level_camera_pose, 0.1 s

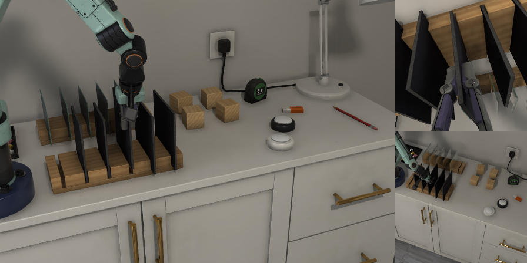R -153 460 973, -16 91 39, -93 0 -37, 4. Camera 604, 0 44 90, 100 1 0
R462615493484591539407500463004

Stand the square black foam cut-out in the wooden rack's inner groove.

R462617493484591539407500463000
